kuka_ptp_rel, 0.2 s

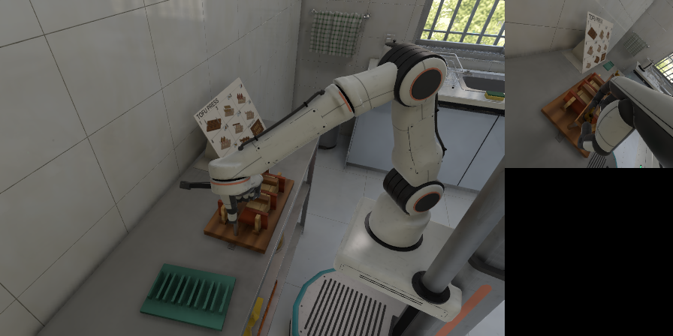R joints -44 16 106 -62 90 98, 496 235 140, -1 -1 -100, 41 -91 0, 19, tips 24 39 154, 24 95 156, 9 64 89, -14 61 79, -31 59 72. Torso joints 499. Base. Camera 137 736 799, 40 -67 -63, -86 -51 0

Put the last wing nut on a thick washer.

PTP_REL {A1 0.50, A2 3.15, A3 -4.13, A4 0.62, A5 6.43, A6 2.81}
GRIP(3.8)
